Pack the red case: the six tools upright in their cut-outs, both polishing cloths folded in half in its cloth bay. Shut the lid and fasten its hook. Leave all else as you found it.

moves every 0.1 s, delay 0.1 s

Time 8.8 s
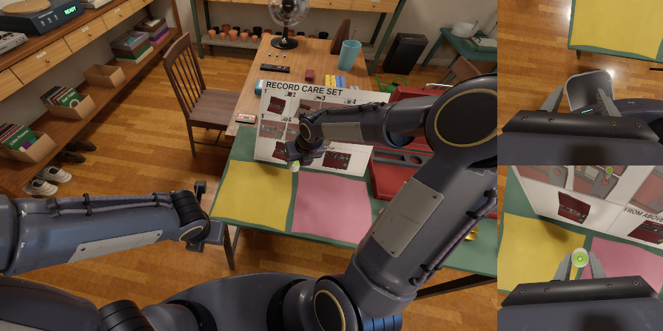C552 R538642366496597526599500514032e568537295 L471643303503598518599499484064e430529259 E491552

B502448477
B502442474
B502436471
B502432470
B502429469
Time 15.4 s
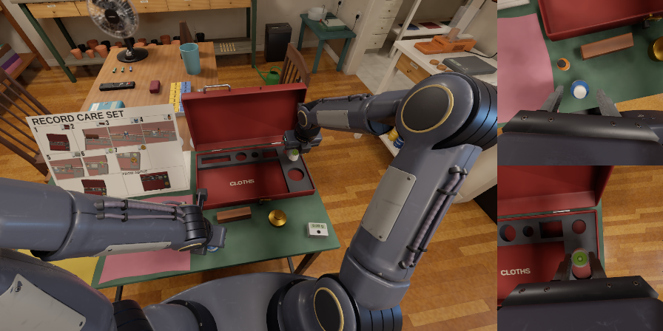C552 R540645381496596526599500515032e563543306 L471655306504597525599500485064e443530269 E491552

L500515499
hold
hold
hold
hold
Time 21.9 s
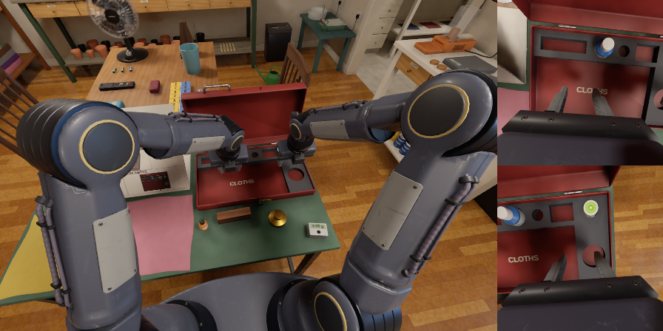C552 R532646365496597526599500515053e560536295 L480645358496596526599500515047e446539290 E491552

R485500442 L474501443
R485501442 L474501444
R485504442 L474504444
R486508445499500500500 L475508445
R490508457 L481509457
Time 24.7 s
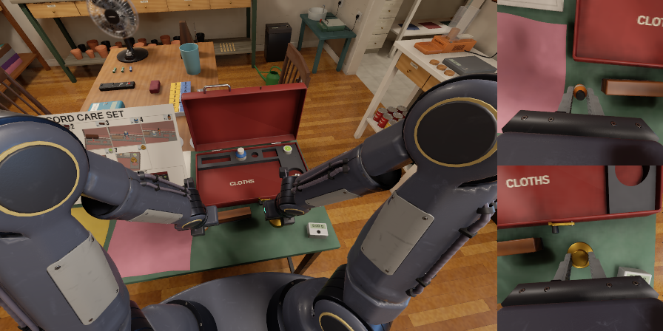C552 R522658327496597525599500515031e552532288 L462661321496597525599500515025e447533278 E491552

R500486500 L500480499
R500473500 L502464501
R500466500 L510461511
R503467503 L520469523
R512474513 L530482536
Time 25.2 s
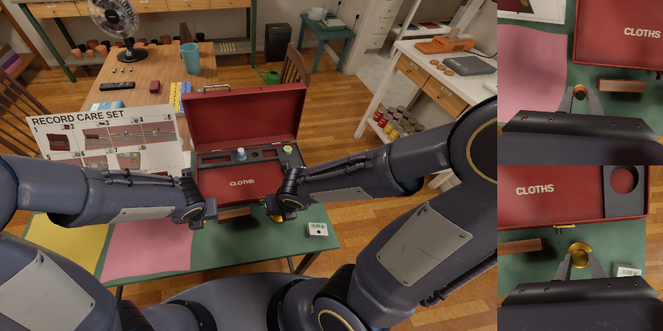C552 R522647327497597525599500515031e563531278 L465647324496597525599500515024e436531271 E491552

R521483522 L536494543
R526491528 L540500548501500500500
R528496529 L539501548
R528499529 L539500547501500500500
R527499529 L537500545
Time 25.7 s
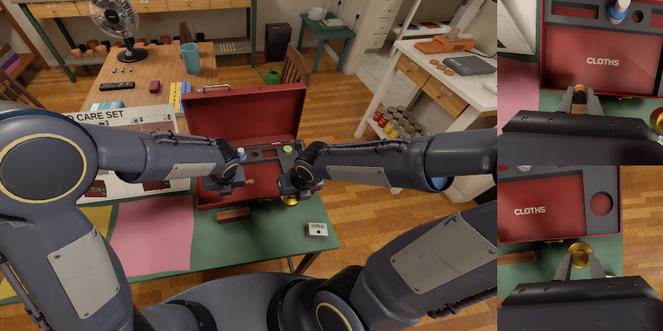C552 R534642340496597525599500515031e567531277 L484645347496597525599501515024e451538288 E491552

R524500531 L538500546
R519502532 L538500547
R510505529 L533502547
R503507526 L526504546
R497507524 L514508543
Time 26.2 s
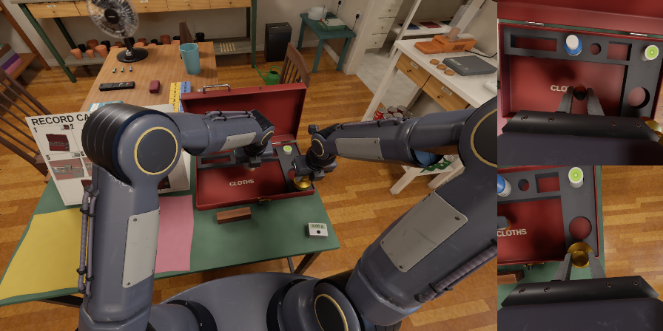C552 R544644356496597525599500515031e565534288 L504646372495597525599501515024e464553304 E491552

R495508524 L503511540
R494508524 L496513538
R495508522 L494514535
R497504514 L496509521
R499500504 L498502507
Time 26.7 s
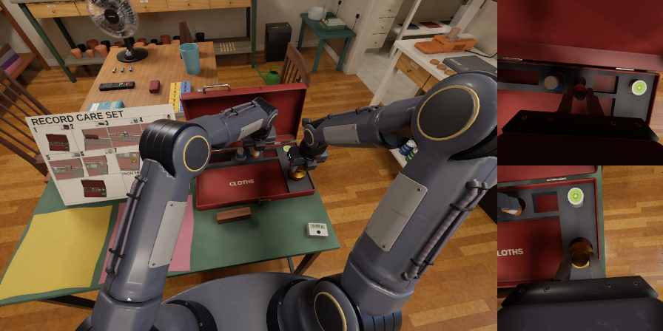C552 R542650368496597525599500515031e561539300 L505653392496597525599501515024e468569315 E491552

hold
hold
hold
hold
R499501498 L498502499
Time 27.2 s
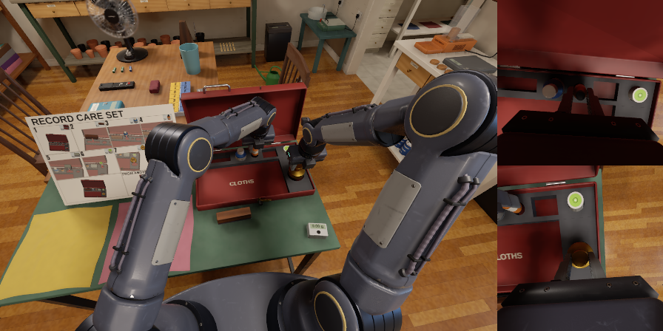C552 R542650369496597525599500515031e561539300 L505653392496597525599500515024e468569315 E491552

R499504498 L498506499500500499500
R499507498 L498508499
R499507499 L499509499
R499508499 L499510498
R499507499 L499510498
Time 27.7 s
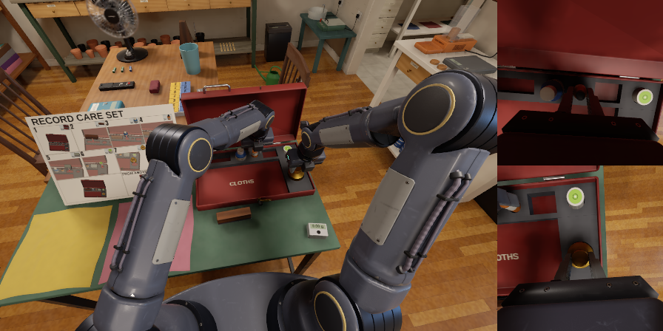C552 R542654369496597525599500515031e560540303 L505657393497597525599500515025e468570316 E491552

R499504498
hold
L500500499
hold
R500500499500500500510 L500500499500500500510
R499500499500500500509
hold
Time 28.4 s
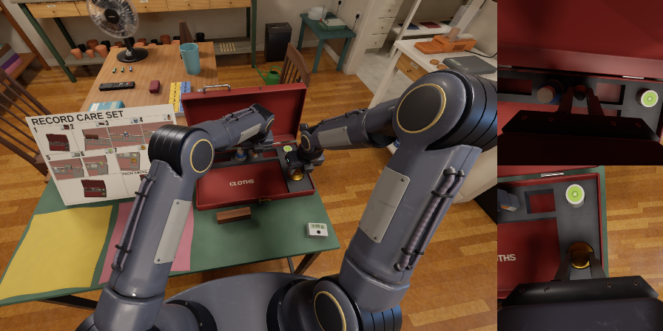C552 R542656369496597525599500515031e560540304 L505659393496597525599500515027e468571317 E491552

hold
R500500499 L499499499
hold
R500498498 L499496498
R500490494 L500483491
R500481490 L502470483500501500506
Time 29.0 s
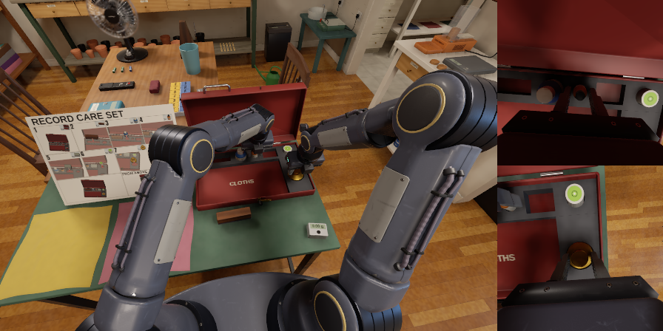C552 R542656368496597525599500515040e560540302 L505658392496597525599500515035e468569315 E491552

R501477487 L501467475499505500500
R501478486500500500538 L498475471498510501500
R502480483 L495485468497518502500
R503483478499501500500 L492493465496525503500e475481490
R505491472499503500500 L491498464495527503500
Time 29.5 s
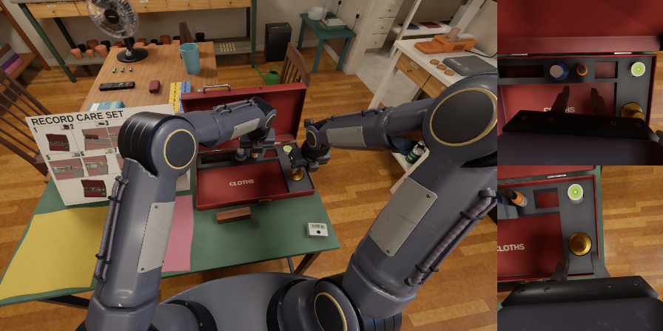C552 R543645361496597525599500515050e564535290 L504646378499597523600502495041e460555308 E491552

R505497468499505500500 L490499463495528503500
R506501465498505500500 L491500462495528503500
R506502465498505500500 L491499462496528503500
R507503465498505500500 L490499463496528503500
R506502464498505500500 L490499463495528503500
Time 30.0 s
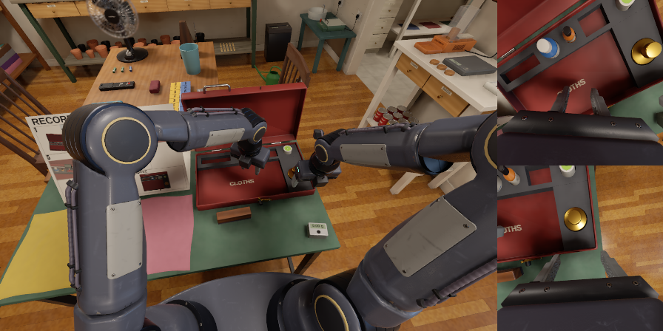C552 R546644344498597523600501507078e568532278 L499645359503599515585505447041e448548303 E491552

R506502464498504499500 L490500462495528503500
R506503465498504499500 L490501463495528503500
R506505465498505500500 L490502464495527503500
R506506465498505500500 L490503464495527503500
R506506466498504500500 L490505463496527503500
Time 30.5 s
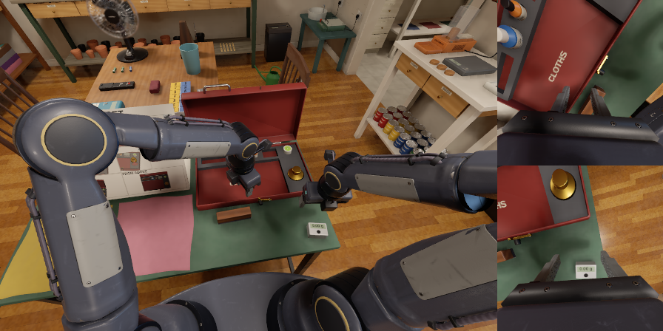C552 R550647326500598520600500498078e572532265 L494646341502600505547503412041e439545299 E491552

R506506468498504500500 L490506466496526502500
R504504479 L494504479497516501500
L497502492498506501500
hold
L500499499500500500500
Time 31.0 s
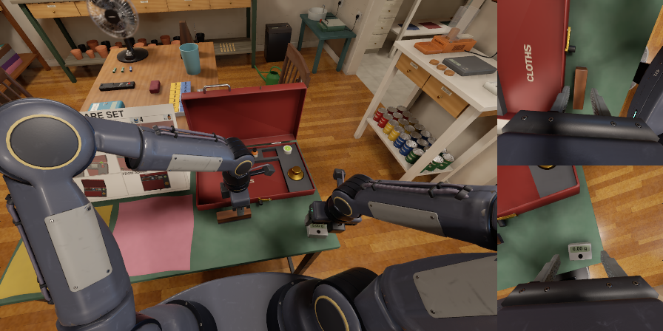C552 R552649316501598518600500494078e574532259 L491649330500600499519499402041e436544298 E491552

R499502499 L500501499
R499512499 L500513499
R500523500500501499500 L500525499501499500500
R500527500 L500529499
R499523498500500500471 L500524499501500500481
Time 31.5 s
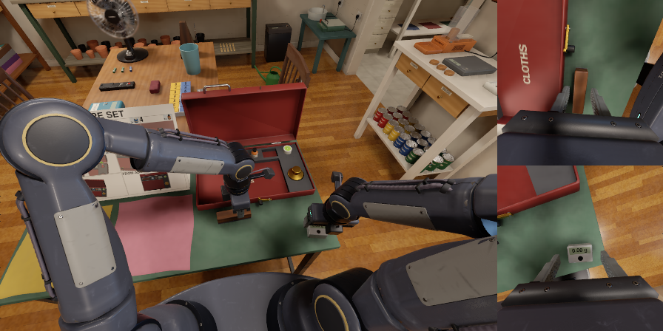C552 R552655316502598518600500493078e570531271 L491655330500600500520500402041e439547301 E491552

R499513498 L500514499
R499504499
hold
L499499499
hold
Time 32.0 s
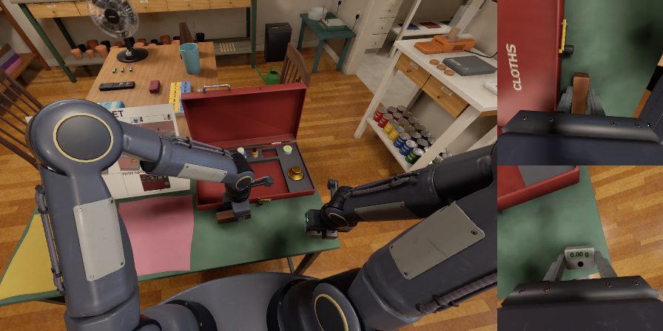C552 R551660316501598518600500493055e569532277 L491661329500600500519500402027e440548303 E491552

R500496499 L499497499500500500493
R500480500501501500493 L499484499500500500504
R499464502501500500504 L499470500
R492460511500498500500 L498463503
R485468525499497500500 L495466510
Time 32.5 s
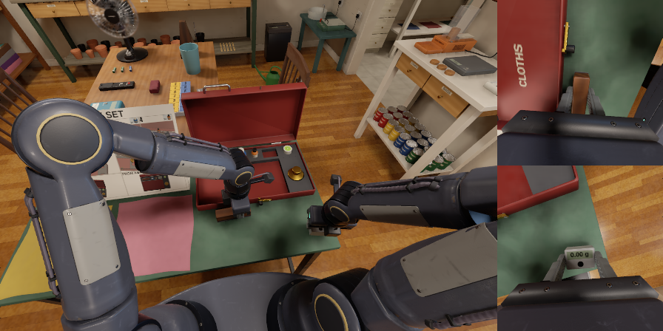C552 R551651317501598519600500493055e573532262 L491652330500600500519500402027e437545298 E491552

R479483541499496500500 L489478524
R476494550500495500500 L484490536500501500500
R473500555501494500500 L481498542
R473500554501494500500 L481499543500502500500e491516518
R474500552501495500500 L482499542
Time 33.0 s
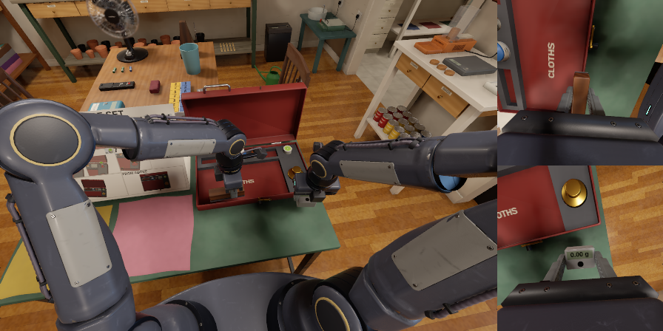C552 R540645340500599517600500502055e565532283 L484645345500600500518500402027e432548302 E491552

R474499554501495500500 L481500543501501500500
R475500553501494500500 L481501542501501500500
R475500553501494500500 L483502541
R477502552500495500500 L487505538501501500500
R480505550500496500500 L490507533
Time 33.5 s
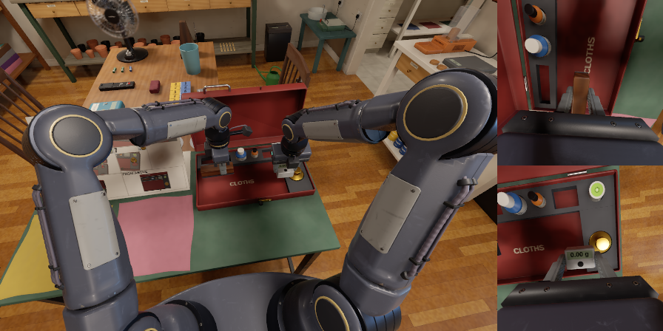C552 R527645369499598517599499512055e555541306 L475646368500600500516500401027e431559311 E491552

R486509543 L493509529
R490511539 L494510529
R493514537 L495512529500500500500
R494514534 L496511526
R497509521 L497507516
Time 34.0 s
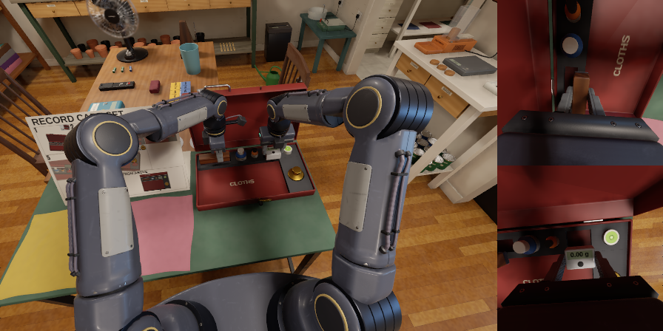C552 R521651391498599517599500515055e548553321 L472652384500600500515500401027e436570319 E491552

R499502507
hold
hold
hold
hold
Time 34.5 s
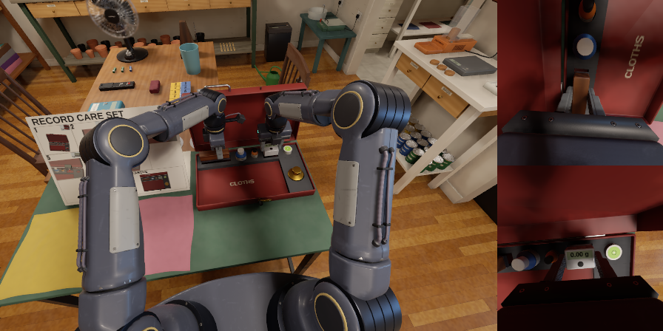C552 R520653395498598517599499515055e548554322 L472653387500600500515500401027e436572320 E491552

hold
R501499499 L500499499
hold
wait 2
R498502499501500501500 L500502499
R498505498501499501500 L500506499
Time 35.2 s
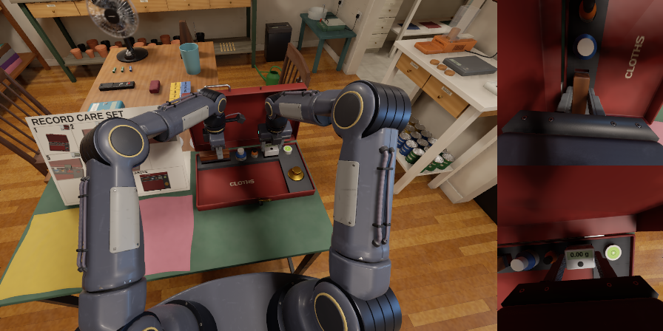C552 R520653395498598518599500515055e548554322 L472653387500600500515500401027e436572320 E491552

R499508498 L500509499
R499508499 L500509499
R500509499 L500510499
R500508499 L499510499
R500505499 L499506499
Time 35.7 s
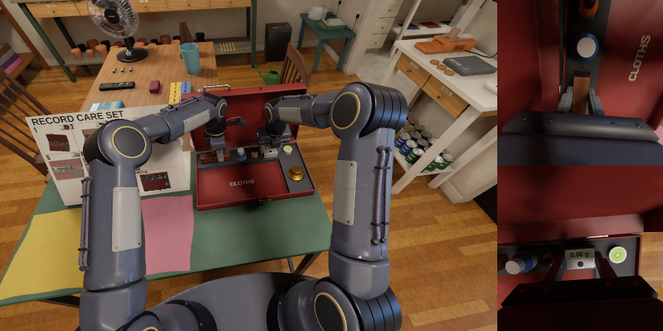C552 R520658394497598518599500515055e548556324 L472658387500600500515500401027e436574321 E491552

hold
hold
R500500499500500500510 L500500499500501500510
hold
L500500499500500500500
hold
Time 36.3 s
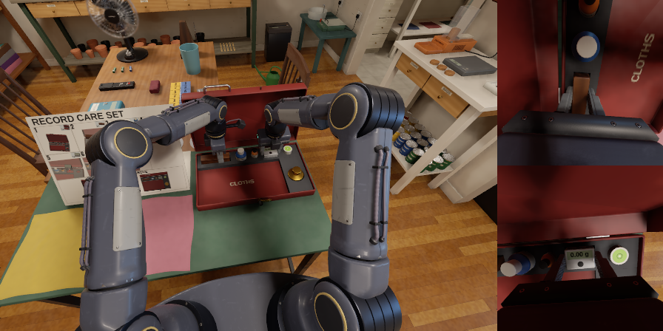C552 R520659395497598518599500515065e547556324 L472659387500600500515500401027e436574322 E491552

hold
hold
hold
hold
R501490495 L500491498
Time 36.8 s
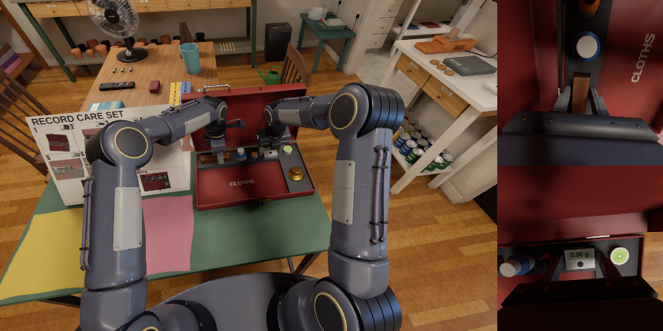C552 R520659395497598518599500515065e547556324 L472659387500600500515500401037e436574322 E491552

R502475487 L500477496
R499466477500497500477 L502469486
R492469470499491499500e510480478 L504472469
R483480465499484498500 L501480457500500500505
R474491461498476497500 L493486452
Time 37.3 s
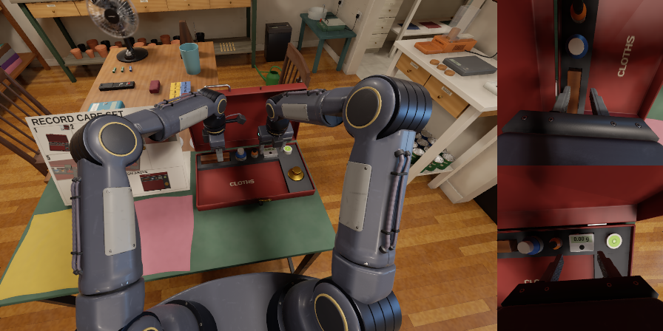C552 R518647385496598517597500524065e551547314 L473648379500600500515500401037e432562314 E491552

R469498458498472497500 L483492453
R468500458498471497500 L475497456499499500500e473478472
R468500458498471497500 L471499457
R468500458497470497500 L469499458499499500500
R469499458498471497500 L470499458500499500500
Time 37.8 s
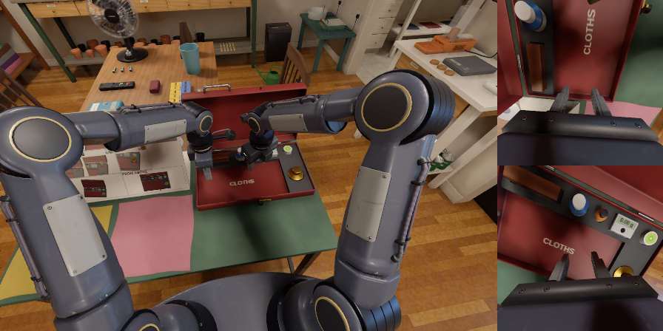C552 R502646364494599512573496568042e550543310 L462645356500600500516500401042e420549298 E491552

R469499458498471497500 L470500458
R468500457498470497500 L470500457500499500500
R469500459497471497500 L470499459499499500500
R470500458497471497500 L470499459
R469500458498470497500 L470500458499499500500
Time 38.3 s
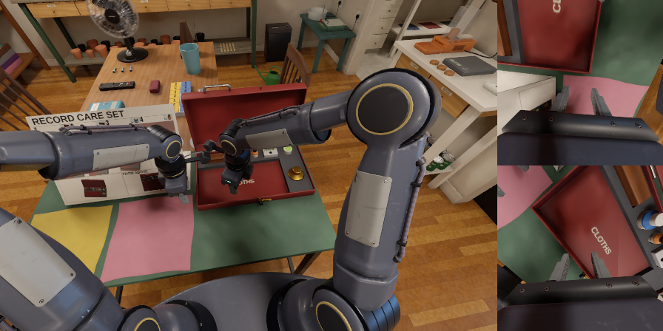C552 R486646343496600505528497596042e544542309 L446645335500600500518500402042e411540278 E491552

R470500458498470497500 L470500457
R470500459498472497500 L471499459500499501500
R477499468498478497500 L478499468500499501500
R489499483499489499500 L489499483
hold
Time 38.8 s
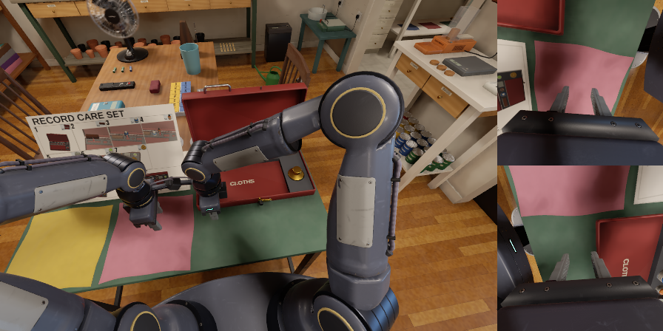C552 R471646324501600500481500598042e535543310 L432646316500600500519500402042e410535261 E491552

R501500500
R501500500500500500500
R500499499
R501499499 B500501500
B500509501
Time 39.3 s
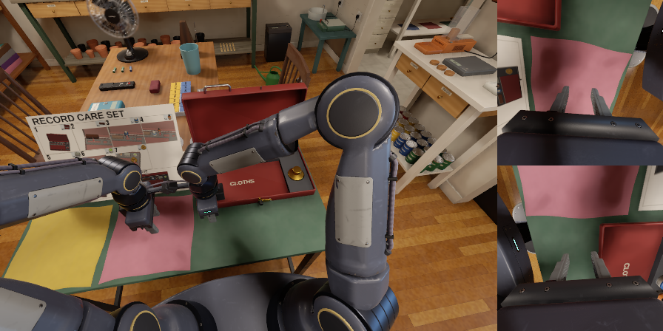C552 R471646324500600500480500598042e535543310 L432646316500600500519500402042e410535261 E491552

B500524501
B500540502
B500550502
B500551503
B500543502
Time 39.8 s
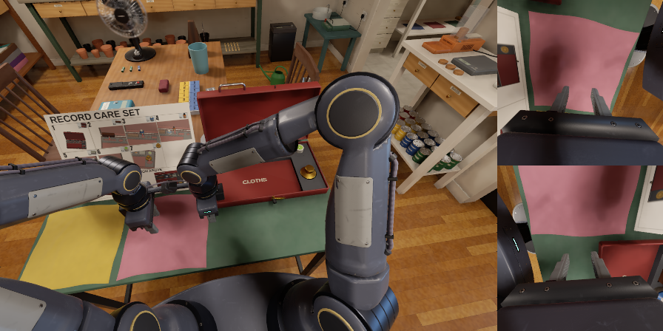C552 R471646324500600500480500598042e532543310 L432646316500600500519500402042e408535261 E491552

B500529502
hold
hold
hold
L500500499
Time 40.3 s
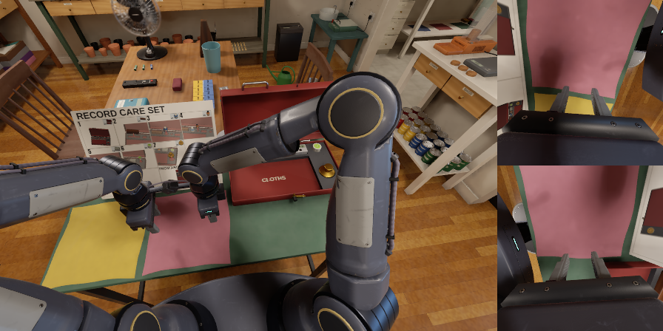C552 R472646324500600500480500598042e535543310 L432645316500600500519500402042e410535261 E491552

hold
hold
hold
R501503499500501500500 L501503500500501500500
R499520499500505500500 L499519505500504500500
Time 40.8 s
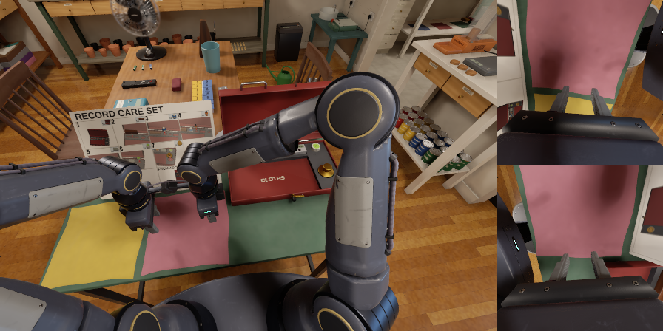C552 R471646324500600500481500598042e534543310 L432646316500600500519500402042e410535262 E491552

R498538499500508500500 L497537509500507500500
R498543499500506500500 L497543508500506500500
R500536499500503500500 L499538504501504500500
R501524498 L501525500
R501513499 L501513499
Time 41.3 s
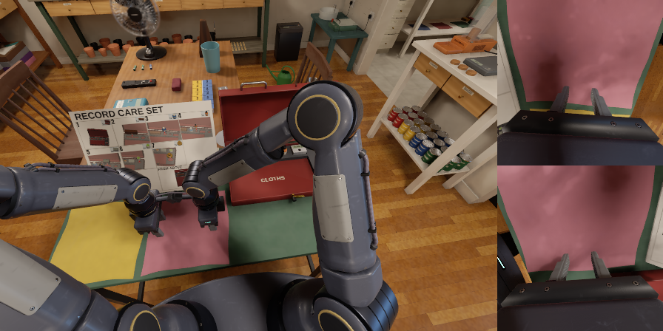C552 R470663323501600500489500599042e525550315 L431664319500600500511500401042e407543278 E491552

R501505499 L501505499
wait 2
R501502499500500500490 L500502499500500500490
R501502499500500500490 L500501499500500500490
R501502499500500500490 L500501499500500500490
hold
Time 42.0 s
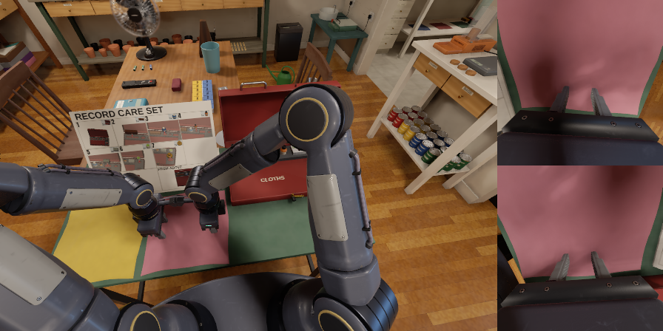C552 R470665324500600500489500599042e524551316 L431665319500600500510500401042e406543280 E491552

R501502499500500500490
R501502500500500500490 L500501500500499500490
R501502500500500500490 L500501500500499500490
R501502499500500500490 L500501499500500500490
R501502499500500500490 L500501499500500500490
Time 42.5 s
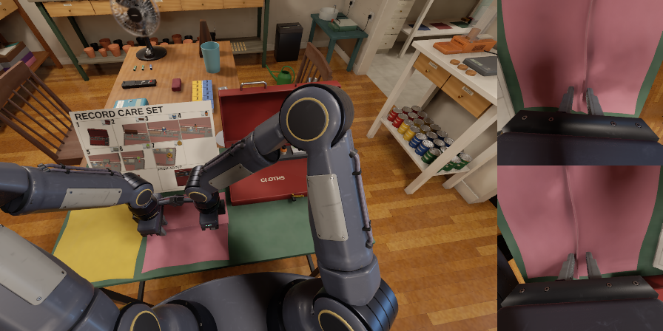C552 R470665324500600500489500599016e524551316 L431665319500600500511500401017e406544280 E491552

R501502499500500500493 L501501499500500500493
R501502499500500500494 L500501499500500500493
hold
L500502499500500501495
hold
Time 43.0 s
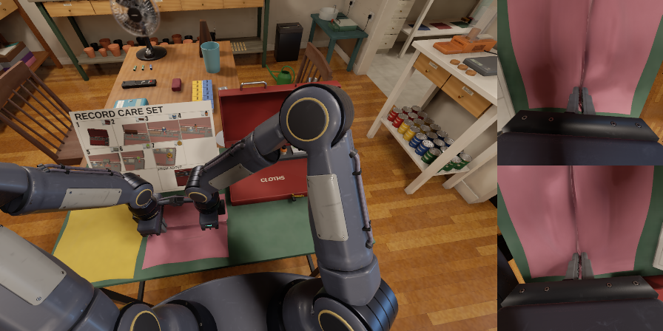C552 R470665324500600500489500599005e524551316 L431665319500600500511500401003e406543280 E491552

R502502499500500500495 L500501499500500500500
hold
hold
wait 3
R502499499 L500499499
R502496499 L500496499
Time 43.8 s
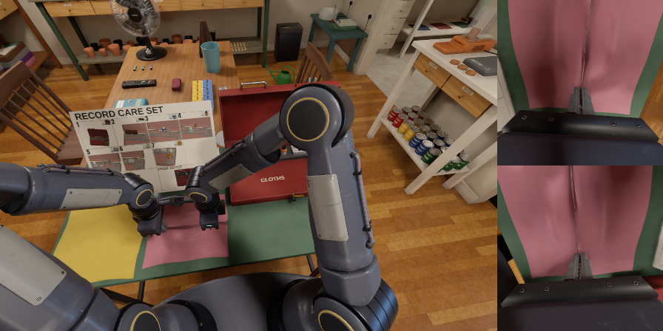C552 R470665323500600500489500599002e525550316 L431665319500600500511500401003e406543279 E491552

R501490500 L500489499
R501481500 L501481499
R503468501 L502469501
R504456503 L503456504
R505447505 L504446506
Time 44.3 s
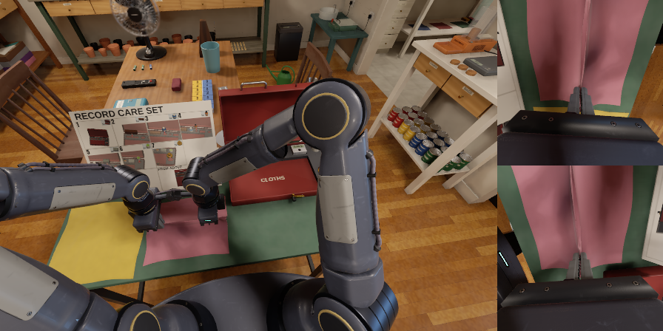C552 R471653324499600500489500599002e531545312 L431653320500600501511501401003e408538269 E491552

R507443508 L506442506
R514445512 L513445510
R522451517 L522451516
R536466525500499499500 L536465525
R548482531 L548481530499499500500
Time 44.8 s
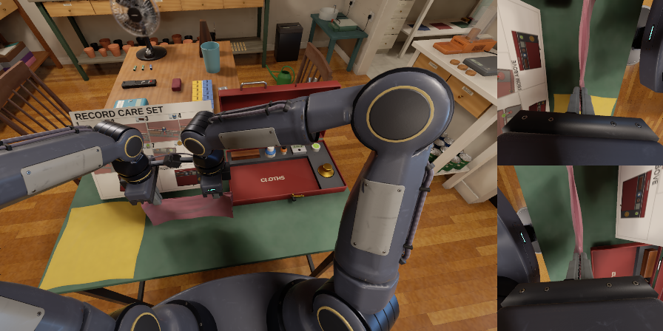C552 R480627332500600500488500599002e547538303 L440627328500600500511500401003e412535263 E491552

R554494534 L554493533500498500500
R556498534500499500500 L555498534
R556500535 L556500534
R554500536500499499500 L555501535500499501500
R550500539 L551502539
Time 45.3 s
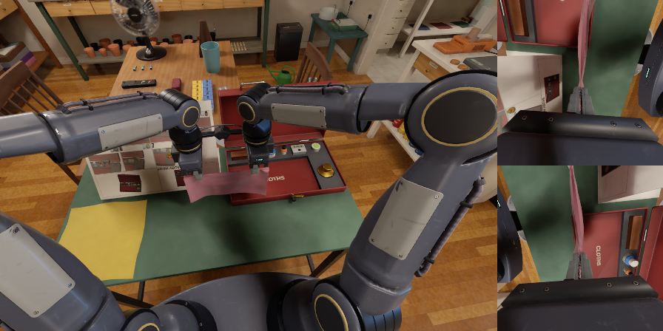C552 R508625351499600499487501599002e561538300 L469625345500600500513500401003e421541288 E491552

R546501543501499499500 L547502543500499500500
R543502549 L543502549
R539502551 L539503552
R535506549 L535508550
R533511544 L533513545
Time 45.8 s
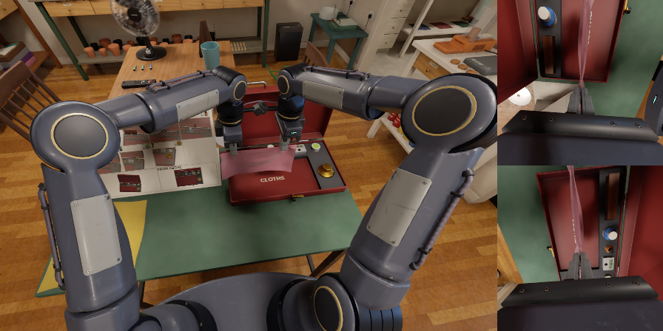C552 R530627375500600500486500599002e565545309 L491626369500600499514499401003e441556310 E491552

R527519528501500500500 L526521529502500501500
R520524510503500500500 L519527510504499501500
R511524491506500500500 L511526492506500501500
R506521481509500501500 L505524482509500501500
R503520477512500501500 L502522478512500502500e491483487
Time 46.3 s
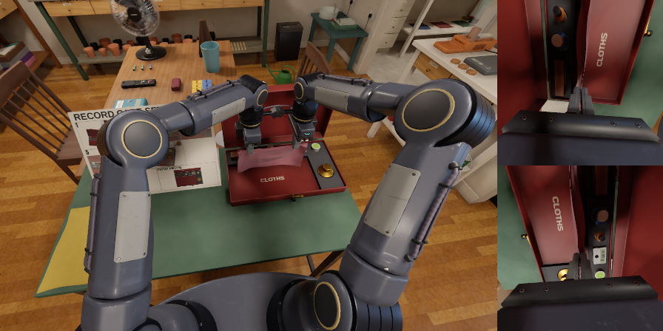C552 R540638379499600507486493599002e569547309 L500638373499600507514507401003e449560313 E491552

R503522478514500502500 L502524477515500502500
R503524478516500502500 L502525477517500503500
R503523479518501502500 L501524478517500503500
R502521480517501502500 L501522480516500502500
R502518483515500502500 L501519482514500502500
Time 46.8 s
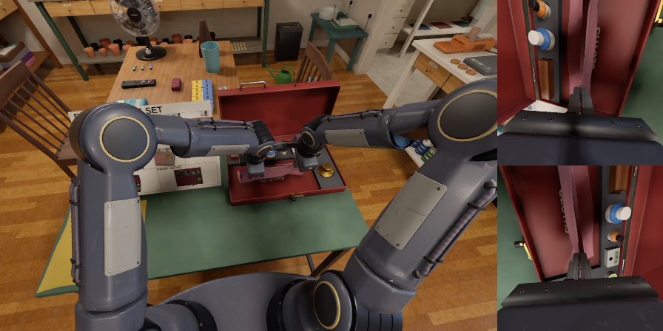C552 R541650369496594535487465593002e570540299 L502650363495594535513535407003e452551305 E491552

R502516486513500501500e481491497 L501517484512500502500
R502510490510500501500e479493501 L500511489509500502500
R500507491506500501500e480495502 L499508492507499501500
R501508489e495500503 L499506493505499501500
R501508490503500500500e514506504 L499506493505500501500
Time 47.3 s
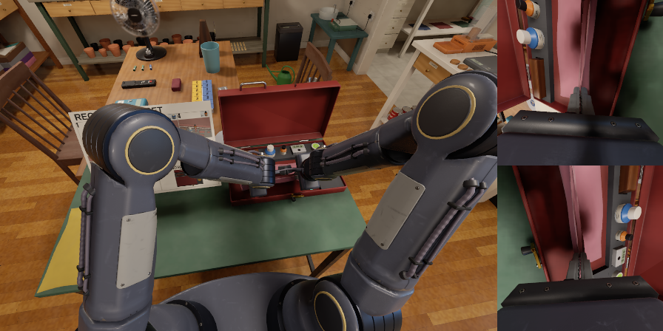C552 R542657362493587548488452587002e562538298 L502657357493587549512550414003e462548299 E491552

R501505494506500501500e525510504 L500505494505500501500
R501504496506500501500e524510504 L500506494505500501500
R500503496506500501511e521510505 L500506493505500501511
R500504496505500500500e517510505 L499505493504500501500
R500503496504501500500e513509505 L499504494503500501500
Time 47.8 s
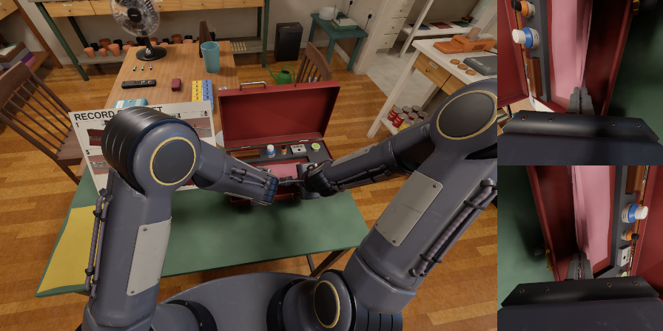C552 R542660360492583556488444582008e573543300 L502660354492582556511557418007e469548296 E491552

R499502496503500500500e508506504 L499503496
Re503502502 L500501497501500500500
hold
hold
hold
hold
